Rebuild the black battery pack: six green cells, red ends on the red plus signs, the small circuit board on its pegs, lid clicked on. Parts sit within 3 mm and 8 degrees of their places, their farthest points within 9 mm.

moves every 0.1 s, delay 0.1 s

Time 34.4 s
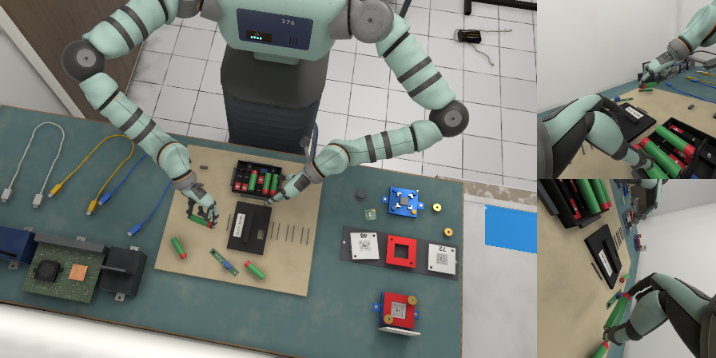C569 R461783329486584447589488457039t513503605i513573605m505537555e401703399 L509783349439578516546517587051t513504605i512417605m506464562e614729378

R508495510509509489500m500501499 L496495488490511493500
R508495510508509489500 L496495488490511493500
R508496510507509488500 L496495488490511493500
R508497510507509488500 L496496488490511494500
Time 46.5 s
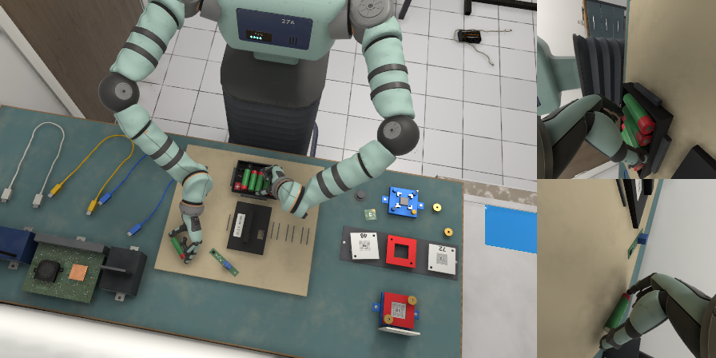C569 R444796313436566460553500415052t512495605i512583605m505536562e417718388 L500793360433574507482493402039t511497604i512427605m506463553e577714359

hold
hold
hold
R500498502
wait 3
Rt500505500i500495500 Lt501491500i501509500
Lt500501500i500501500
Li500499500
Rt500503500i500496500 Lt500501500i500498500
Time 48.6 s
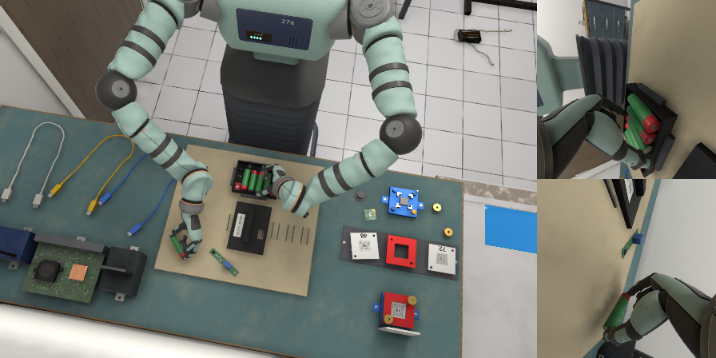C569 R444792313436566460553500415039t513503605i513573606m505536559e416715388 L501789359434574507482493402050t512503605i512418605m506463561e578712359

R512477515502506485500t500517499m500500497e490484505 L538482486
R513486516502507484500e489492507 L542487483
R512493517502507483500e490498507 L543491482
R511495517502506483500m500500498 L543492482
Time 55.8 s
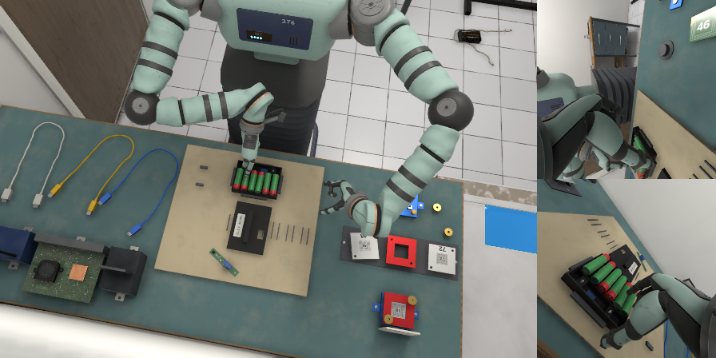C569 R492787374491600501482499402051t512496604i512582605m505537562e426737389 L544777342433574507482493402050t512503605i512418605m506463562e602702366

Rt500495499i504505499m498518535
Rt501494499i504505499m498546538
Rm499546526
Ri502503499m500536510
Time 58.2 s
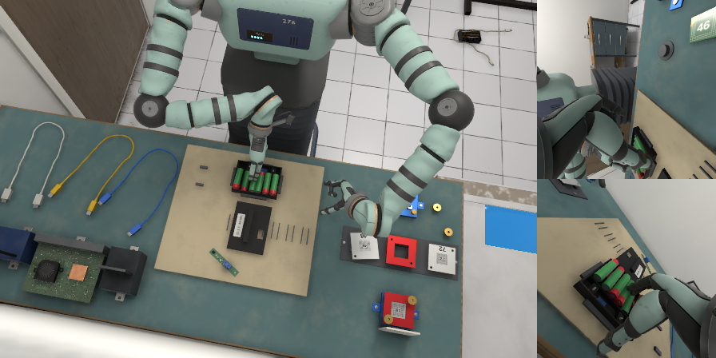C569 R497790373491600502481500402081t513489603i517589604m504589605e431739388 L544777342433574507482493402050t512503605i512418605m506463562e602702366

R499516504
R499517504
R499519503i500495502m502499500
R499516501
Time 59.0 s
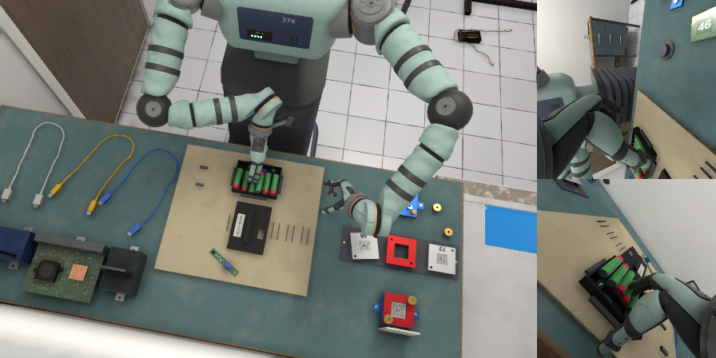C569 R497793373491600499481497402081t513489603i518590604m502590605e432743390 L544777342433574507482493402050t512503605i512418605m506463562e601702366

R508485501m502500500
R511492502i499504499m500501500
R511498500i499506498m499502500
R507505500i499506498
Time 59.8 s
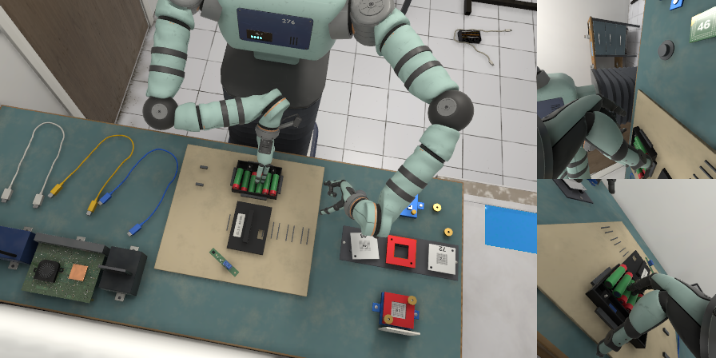C569 R502792372491600501482499402081t513489603i518590604m502591605e436742388 L544777342433574507482493402050t512503605i512418605m506463562e602702366

R499518503m503498500
R498517502m503496501
R498511501i500497501m504495502
R497496499i500495502m504493502
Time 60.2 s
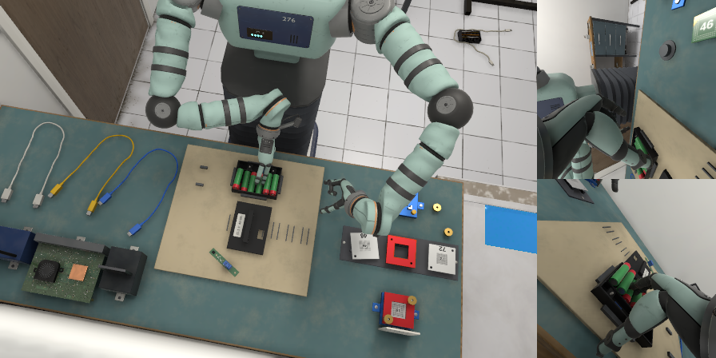C569 R503795373490599496482495402081t513489603i518593603m500594603e437744389 L544777343433574507482493402050t512503605i512418605m506463562e601702366

R497482498m505493503e495485494
R502479498i499497501m505494502
R508485500i499501499m502500500
R512493502i500503499m500502499
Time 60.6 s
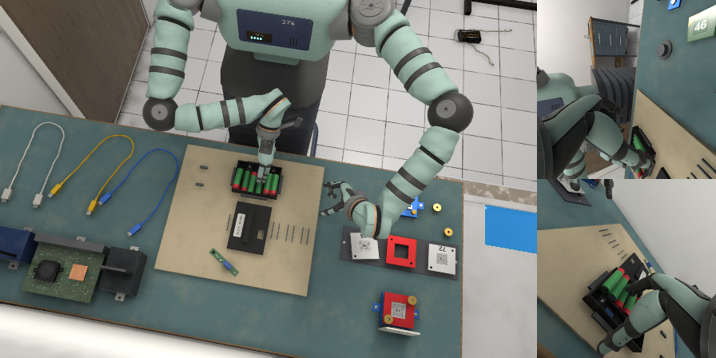C569 R503789371491600501482500402081t513489603i518586605m505587606e437740387 L544777342433574507482493402050t512503605i512418605m506463562e602702366

R511498500m498503499
R506505500
R502511501m499501500
R500514503
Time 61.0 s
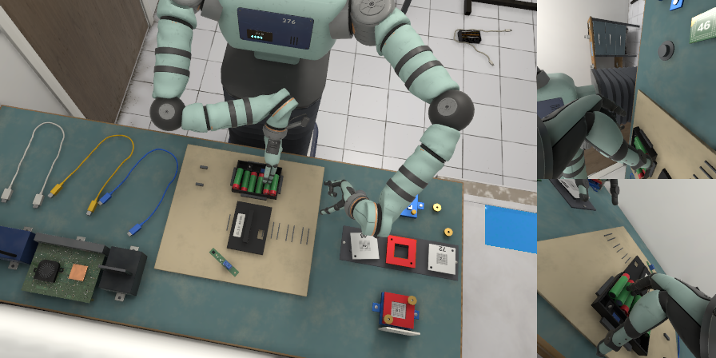C569 R508790371491600502481500402081t513489603i518589604m503589605e441740387 L544777342433574507482493402050t512503605i512418605m506463562e602702366

R499516504
R499518503
R499518503i499496502m503499501
R498516502i499493503m503498501
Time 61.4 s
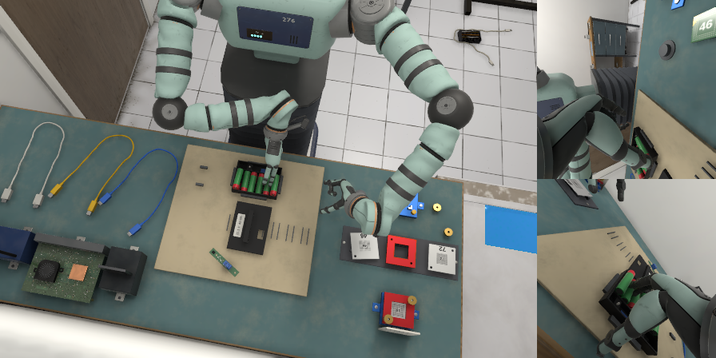C569 R508794372491600498482496402081t513489603i519595602m500592604e442743388 L544777343433574507482493402050t512503605i512418605m506463562e602702366

Ri499490504m504496502
Ri499488505
Ri499486505m505495503
R497509501i499485505m506494503
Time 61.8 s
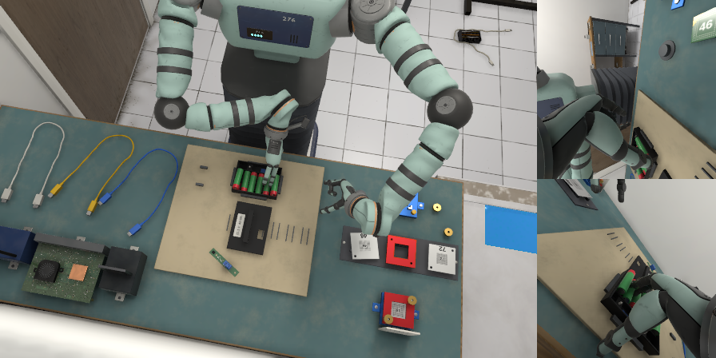C569 R508795372490599495482493402081t513489603i518596601m499592604e443744389 L544777343433574507482493402050t512503605i512418605m506463562e601702366

R497496500i499484505
R497483499507500497500i498485505m507495502
R502481499504500494500i497488504m507497501
R506486501501500491500i499499500m503500500
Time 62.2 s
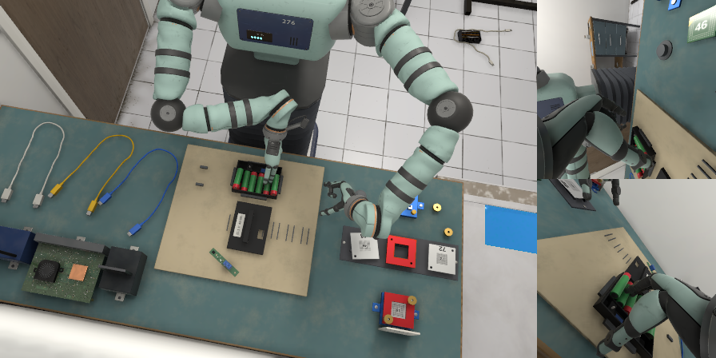C569 R508790370493600499481498402081t513489603i517580607m505587606e441742387 L544777342433574507482493402050t512503605i512418605m506463562e601702366

R508492502499500489500i501508498m499503499
R507497501499500489500i501510497m497503499
R504504500499499493500i501508498m497503499
R501509501i500504499
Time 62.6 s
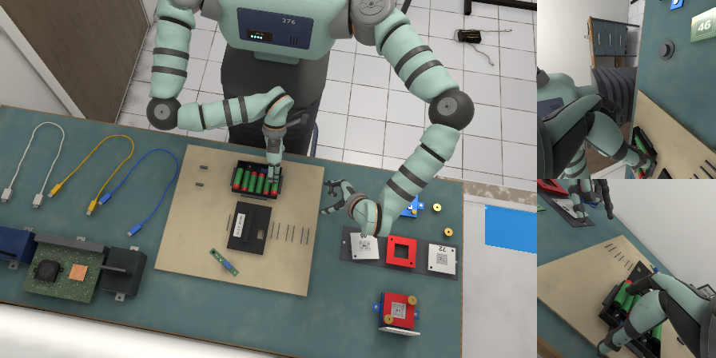C569 R512788370508600499482500402081t513489603i518586605m505589606e438743389 L544777342433574507482493402050t512503605i512418605m506463562e602701366

R500511503
R500512504
R500515503
R500514502
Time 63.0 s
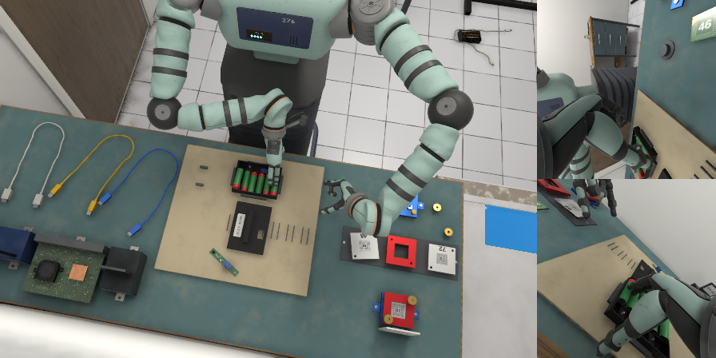C569 R512792371509600496482498402081t513489603i518592603m502592605e438746390 L544777343433574507482493402050t512503605i512418605m506463562e602702366

R499513501m502497501
R499509500i500495502m502496502
R498498498i500493503m502495502
R497487497505500500500m502495502
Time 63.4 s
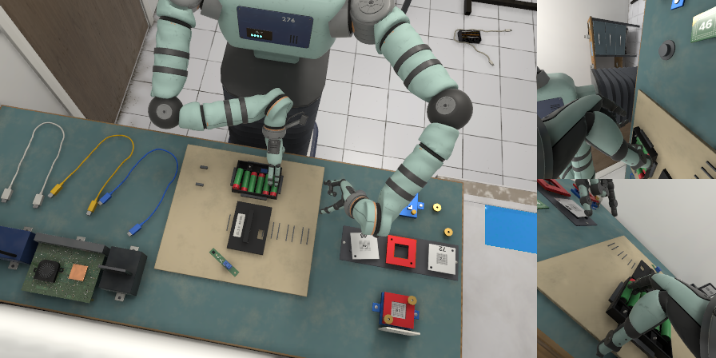C569 R512793371508600494482496402081t513489603i518593603m503592604e438747391 L544777343433574507482493402050t512503605i512418605m506463562e601702366

R490484500505500503500i499494502m502496501
R482488505504500507500i499499500m500499500
R475493508503500510500i500502499m499501500e491487496
R470497509503500512500
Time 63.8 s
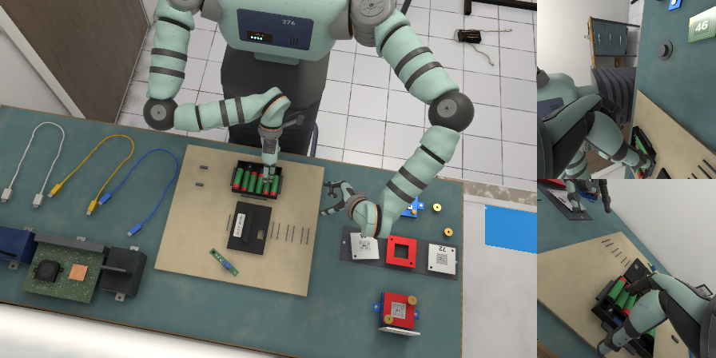C569 R506788371501600500482500402081t513489603i518584606m504588606e436743389 L544777342433574507482493402050t512503605i512418605m506463562e602702366

R468499508503500513500m499502500
R468500507503500514500i500505499
R473500507503501512500
R479500505502501510500e496483494
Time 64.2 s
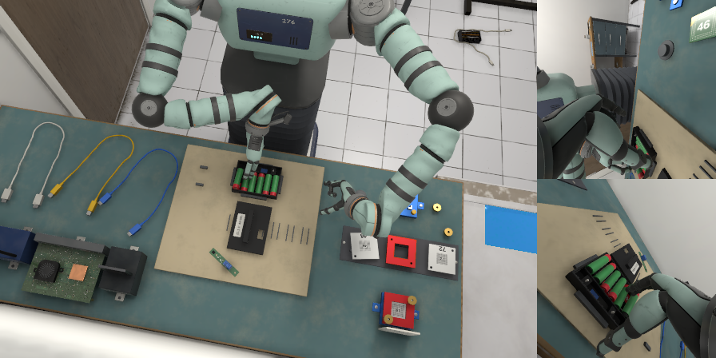C569 R492788374481598503482500402081t513489603i518587605m503589606e431737388 L544777342433574507482493402050t512503605i512418605m506463562e602702366

R488504504501500506500e499488496
R496508504e501498499
R499510504
R500512503
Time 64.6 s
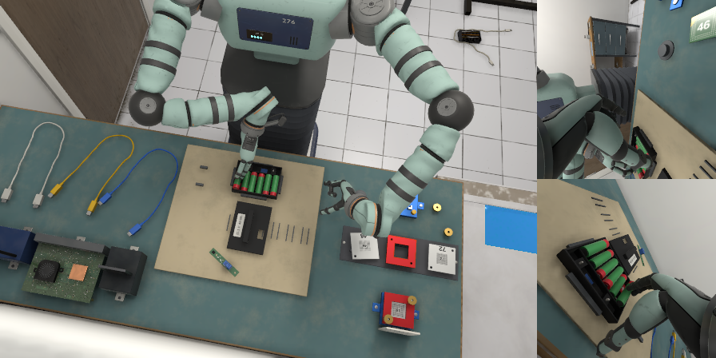C569 R487791375475597504481499402081t513489603i518589604m502591605e430732386 L544777342433574507482493402050t512503605i512418605m506463562e602702366

R500513503m503498500
R500513503i500498501
Ri500497501m504496501
R498507502i500496501m506495502
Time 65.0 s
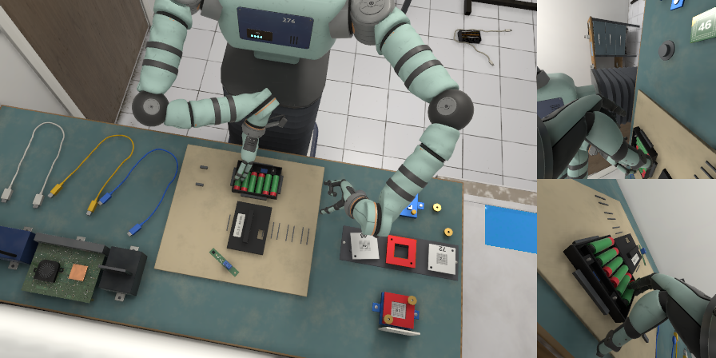C569 R488794375474596502482497402081t513489603i518592603m499594603e431735387 L544777343433574507482493402050t512503605i512418605m506463562e602702366

R498496500i500495502m507493503
R497485499504500497500i499495502m508493503
R493479500502500492500i499495502m506494503
R491480503499500488500i499499500m501499500
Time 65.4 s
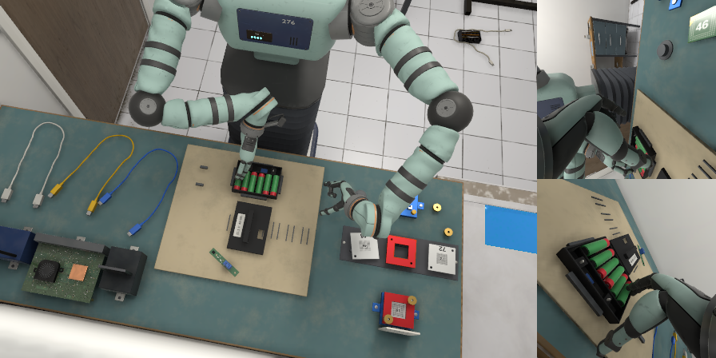C569 R487790374476597504482499402081t513489603i518588605m505588606e430733386 L544777342433574507482493402050t512503605i512418605m506463562e602702366

R493487505499500491500i500501499m498502499
Rm497503499
hold
Ri500504499
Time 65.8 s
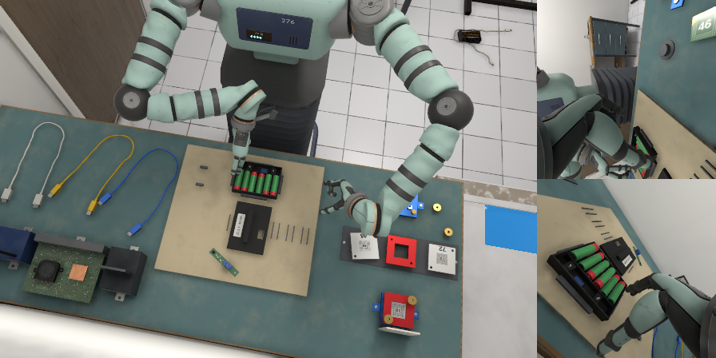C569 R485786375487599503482500402081t513489603i518585605m504589605e422732389 L544777343433574507482493402050t512503605i512418605m506463562e602702366

hold
hold
hold
R499499502
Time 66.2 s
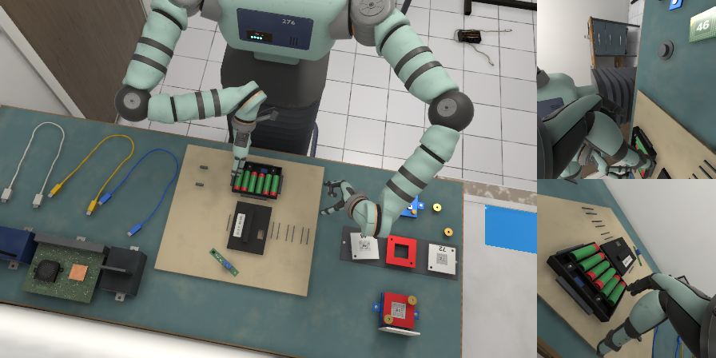C569 R485786375486599503481501402081t513489603i518588605m503589605e422732389 L544777342433574507482493402050t512503605i512418605m506463562e602702366

hold
R499499501
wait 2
R510499499500500497500
R522499496502500493500
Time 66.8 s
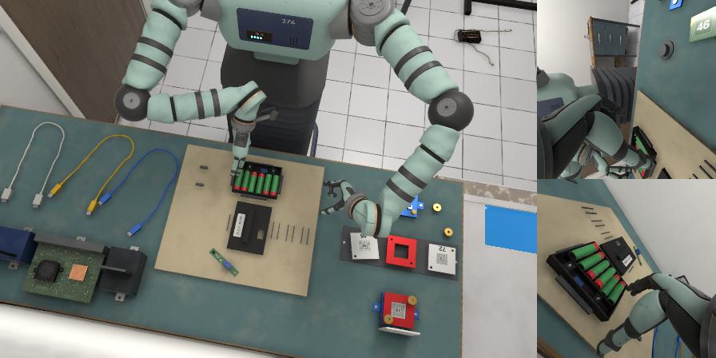C569 R485786375486599503481501402081t513489603i518588604m503589605e421732389 L544777342433574507482493402050t512503605i512418605m506463562e602702366

R530500494504500490500
R536500492504500488500e517516500
R539500491504501487500
R538500492504501488500
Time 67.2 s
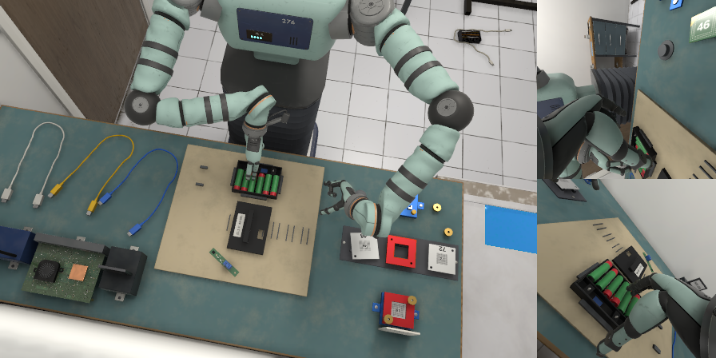C569 R498787372500600508482508402081t513489603i518588604m503589605e428736388 L544777342433574507482493402050t512503605i512418605m506463562e602702366

R532500493503501489500
R525500495502501491500
R513503499501500495500
R503507502
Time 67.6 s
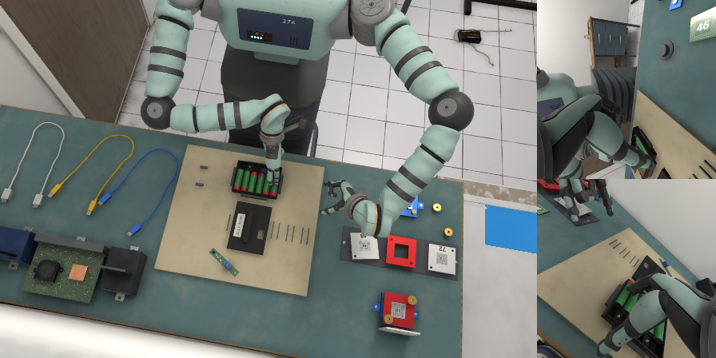C569 R513787369515598514482517403081t513489603i518588604m503589605e436741388 L544777342433574507482493402050t512503605i512418605m506463562e602702366

R499509502
R499513503
R500515503
R500514503
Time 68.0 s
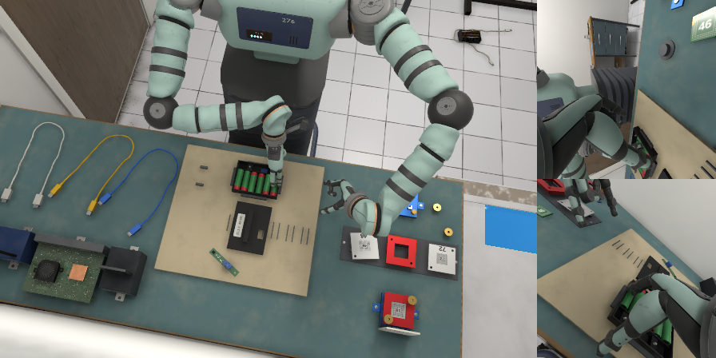C569 R514790369516598512482515403081t513489603i518588604m503590604e437743389 L544777343433574507482493402050t512503605i512418605m506463562e602702366

R500514503
R500511502m500500504
R500501501
R499491500m500501505
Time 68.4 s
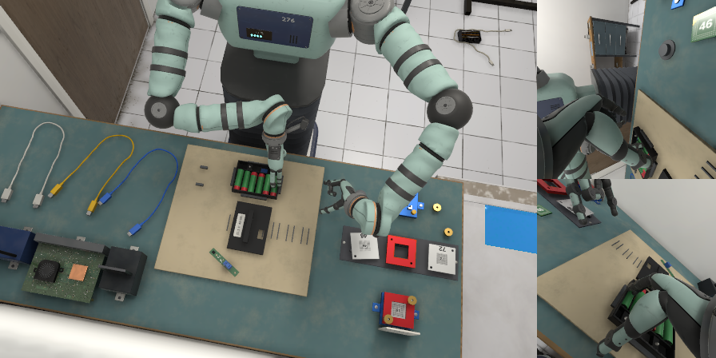C569 R514791369516598509482512402081t513489603i518588604m504589602e437744390 L544777343433574507482493402050t512503605i512418605m506463562e601702366

R495489501
R490491503m500500501
R487495506m500499499
R487498506m500499498
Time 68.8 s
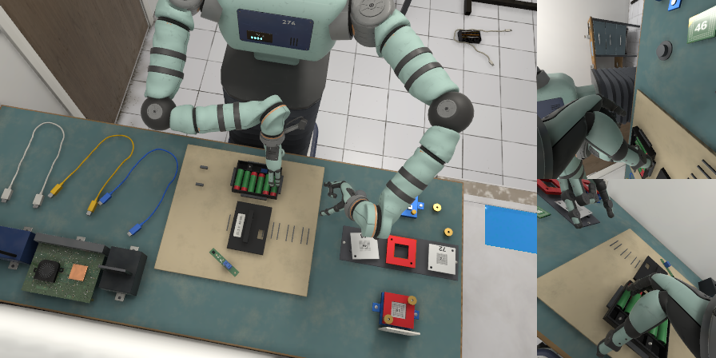C569 R512787369516598514482517403081t513489603i518588604m503590607e434742389 L544777342433574507482493402050t512503605i512418605m506463562e602702366

R492503504
R497507501
R500509501
R500511503
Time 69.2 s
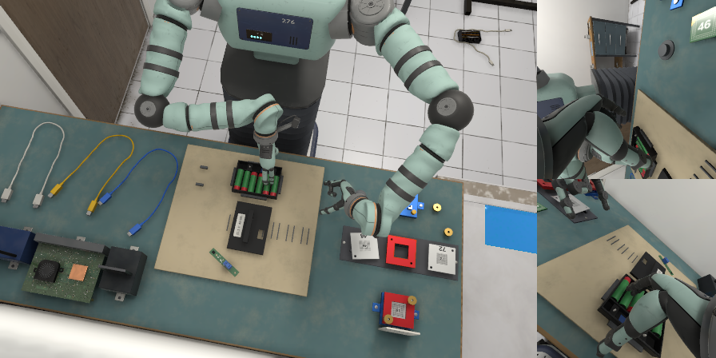C569 R509789370517598514482517403081t513489603i518588604m503589605e431743390 L544777342433574507482493402050t512503605i512418605m506463562e602702366

R500514503m500502501
R500515503
hold
R500511502m499501503
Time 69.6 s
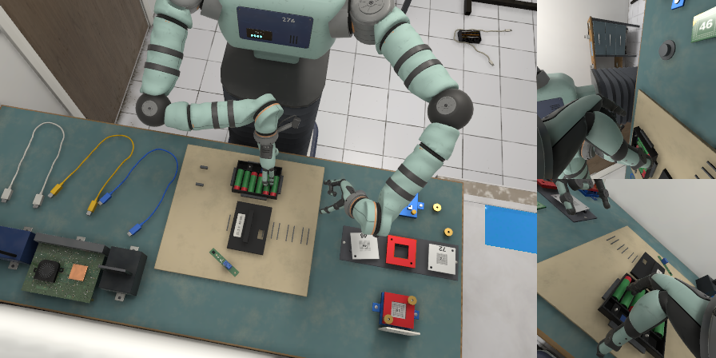C569 R509790371516598510482513402081t513489603i518588604m504589603e431744391 L544777343433574507482493402050t512503605i512418605m506463562e602702366

R500501500m499501504
R498491499
R489489497
R479491497
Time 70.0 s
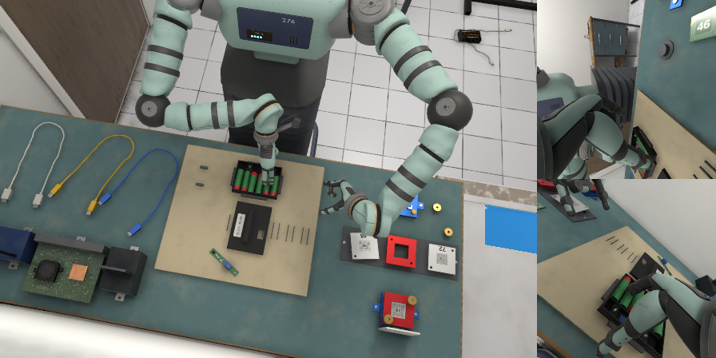C569 R508789370516598512482515403081t513489603i518588604m503590606e431743390 L544777342433574507482493402050t512503605i512418605m506463562e601702366

R473495498m500499499
R474499498
R485505500
R496510501
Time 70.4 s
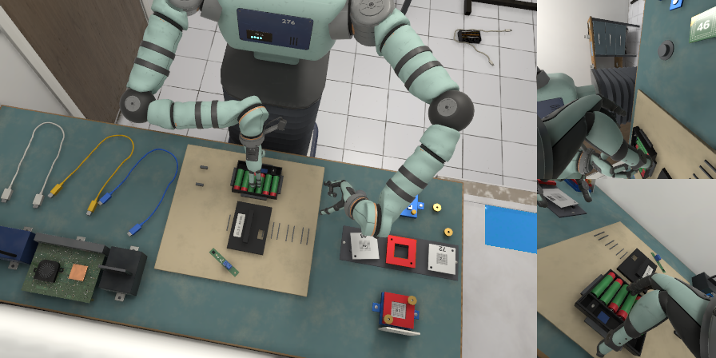C569 R498787368517598514482517403081t513489603i518588604m503590606e421741393 L544777342433574507482493402050t512503605i512418605m506463562e602702366

R500512502
R501513503
R500512503
R500511502
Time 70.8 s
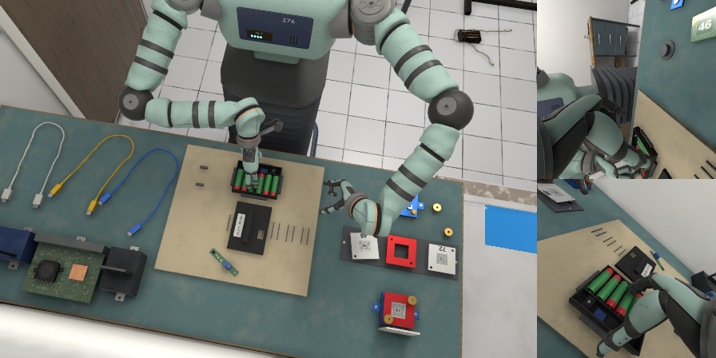C569 R497790368516598512482515403081t513489603i518588604m504590604e420743395 L544777343433574507482493402050t512503605i512418605m506463562e602702366

hold
Rm499501503
R500508502
R500500501m499502504
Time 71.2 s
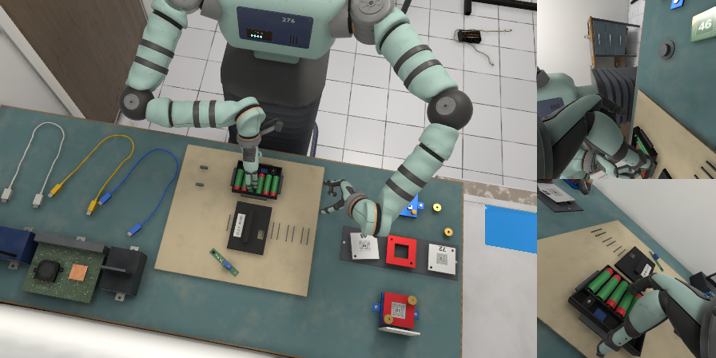C569 R497790368516598510482513402081t513489603i518588604m504589603e420743395 L544777343433574507482493402050t512503605i512418605m506463562e601702366

R499492502m498502503
R492490510
R485492521
R482496527m501499499
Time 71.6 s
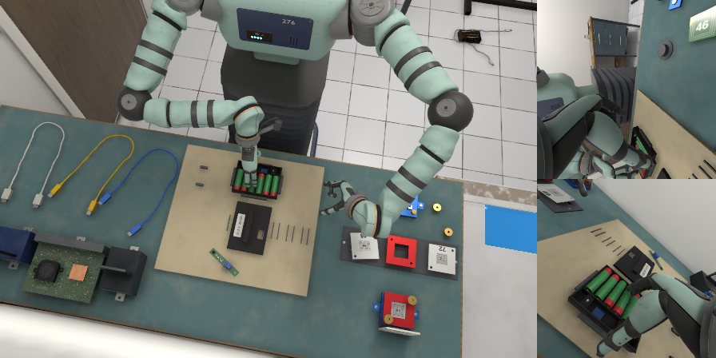C569 R496788369516598513482516403081t513489603i518588604m503591607e418741395 L544777342433574507482493402050t512503605i512418605m506463562e602702366

R483499526
R489505517
R497511506m500500499
R500512502
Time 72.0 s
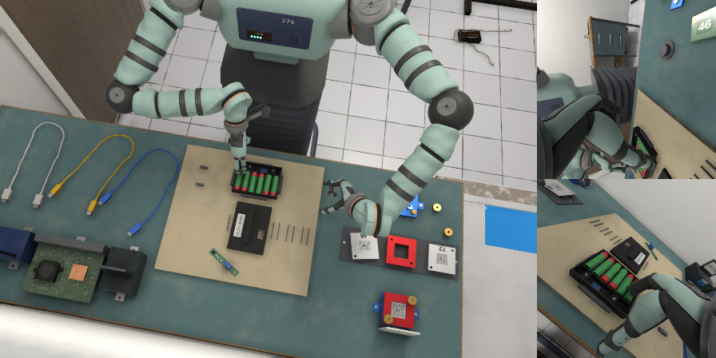C569 R489788379517598514482517403081t513489603i518588604m504590606e411742400 L544777343433574507482493402050t512503605i512418605m506463562e602702366

R500513502
R500512503
R500509502
R500500500m498501503
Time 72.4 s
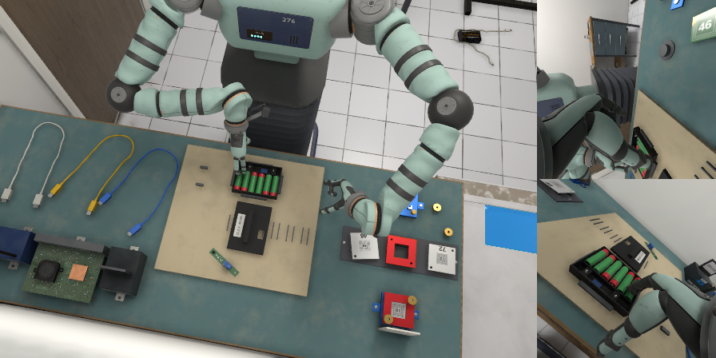C569 R489790379516598511482513403081t513489603i518588604m505589603e411744401 L544777343433574507482493402050t512503605i512418605m506463562e602702366

R500491499504500500500m498501504
R498490497501500504500
R497492497498499510500m500499501
R496494498496498513500m501499499
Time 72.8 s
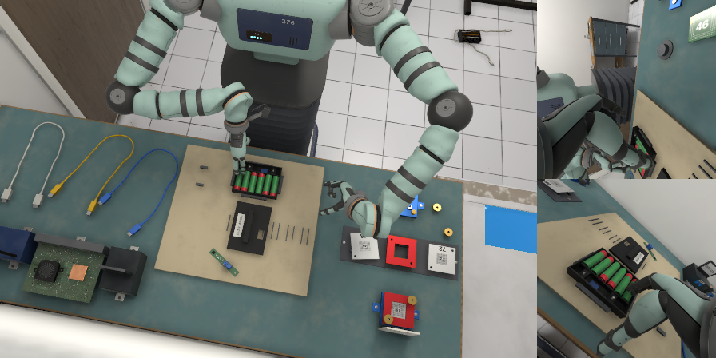C569 R488788378513598512482514403081t513489603i518588604m503591606e412741399 L544777342434574507482493402050t512503605i512418605m506463562e602702366

R496495498495499513500
R496496497496500513500
R496497496496500512500
R497497498497499508500
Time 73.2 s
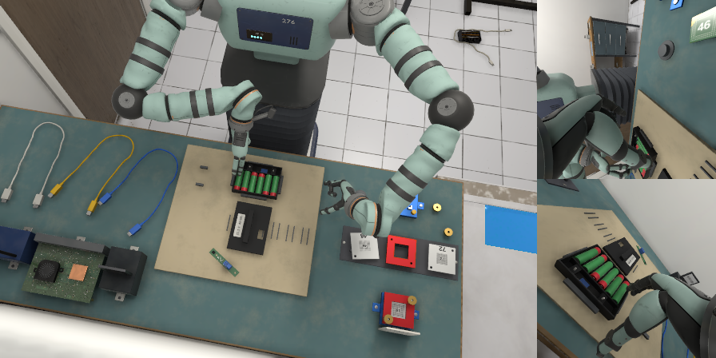C569 R486787376493600505481504402081t513489603i518588604m504590605e418737393 L544777342433574507482493402050t512503605i512418605m506463562e602702366

hold
hold
hold
Rm500499500
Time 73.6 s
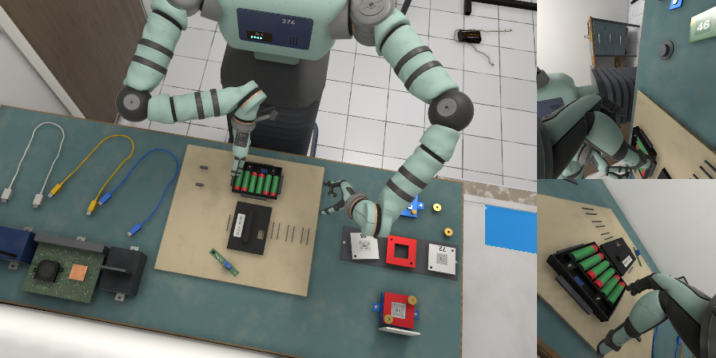C569 R485786375486599502482500402081t513489603i518588604m504590605e421736391 L544777342433574507482493402050t512503605i512418605m506463562e602702366

Ri499501500m500485499
Ri497501499m500460488
Ri496500499m501453471
Rm501463461
Rm502483468
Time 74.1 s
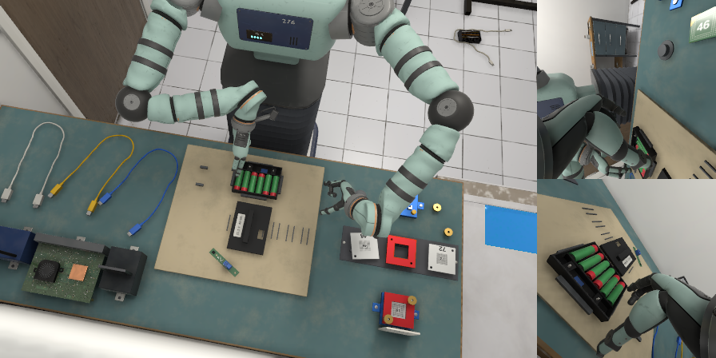C569 R485786375486599502482500402069t513489603i515589604m503554595e421736391 L544777342433574507482493402050t512503605i512418605m506463562e602702366

Ri499501500
hold
Rm500499498
hold
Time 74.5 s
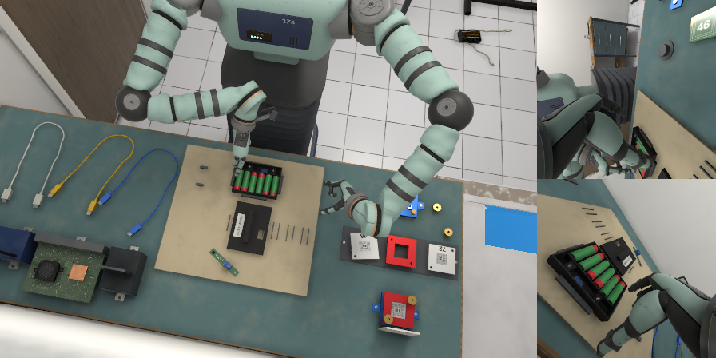C569 R485786375486599502482500402061t513489603i513590603m505537563e421736391 L544777342433574507482493402050t512503605i512418605m506463562e602702366

R500496498499499502500t500505501i500489502
R499492492498497505500t500511502i500483502
R499490485497494509500t500512501i500484501
R499491480496492511500t500513500i500488500
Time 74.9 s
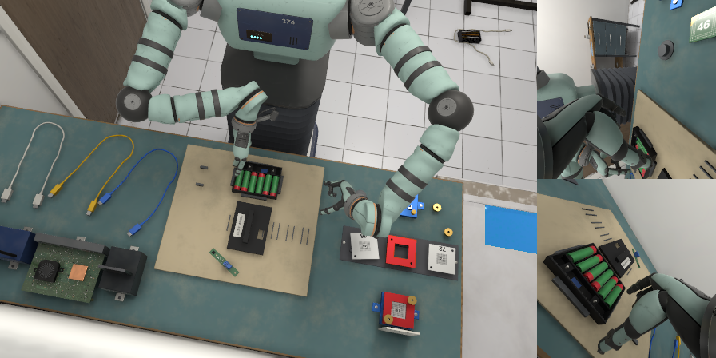C569 R485785373482598501484498401052t513494604i513580605m505536563e422734390 L544777342433574507482493402050t512503605i512418605m506463562e602702366

R498494477495491512500t500510500i500489500
R498495476494491513500t500511500i500495500
R498495476494491513500t500511500i500495500
R497495475493490512500t500501500
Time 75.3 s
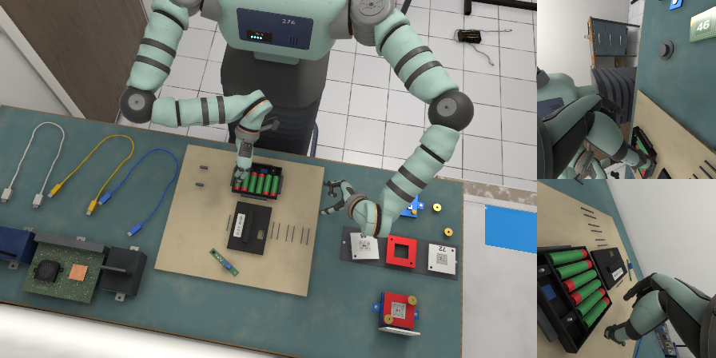C569 R484782362465593490499489401031t513507605i513566606m505536563e426731387 L544777342433574507482493402050t512503605i512418605m506463562e602702366

R497495474493490511500t500504499i500492499m500500499
R497496473494490511500t500501500i500498500m500501500
R497497472495490510500t500504500m500501500
R496498470495490510500t500504500i500497500m500500499e504483494
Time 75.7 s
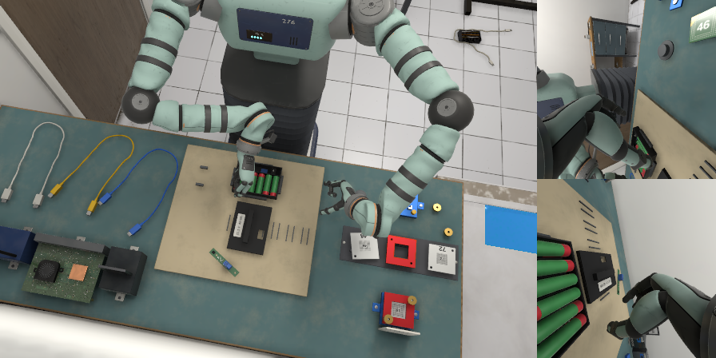C569 R483780349451584475517481403023t513513604i513561605m505536562e428728385 L544777342433574507482493402050t512503605i512418605m506463562e602702366

R495498468495489510500t500510498i501490498m500500497e504480494
R496499467497487509500t500501500i500501500m500499500
R495500465499487508500m500500501
R494501464500487507500
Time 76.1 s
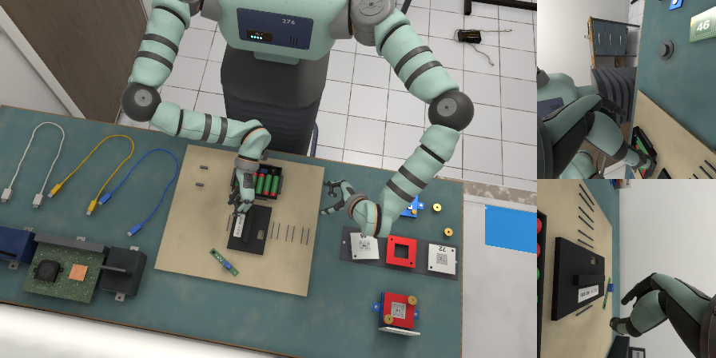C569 R481780334445574461536479409014t513520604i514556604m505537560e430721383 L544777342433574507482493402050t512503605i512418605m506463562e602702366

R495503464502486507500e505484496
R495504465504485507500e507484496
R495504465505485507500e508489496
R494506465505486507500e511493496
